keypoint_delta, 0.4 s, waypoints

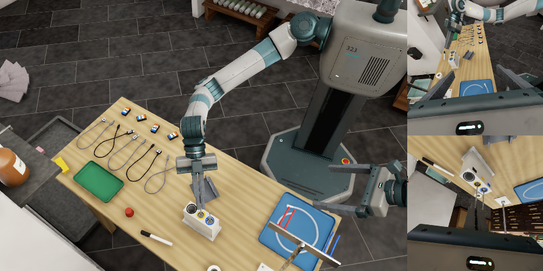R -32 947 406, 8 71 -70, 99 1 12, 3. L 339 822 406, -68 61 41, 52 1 85, 128. Camera 1133, -2 81 59, 100 2 0

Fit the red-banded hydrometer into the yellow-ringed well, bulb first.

R500499500479500498521501503 L499500500
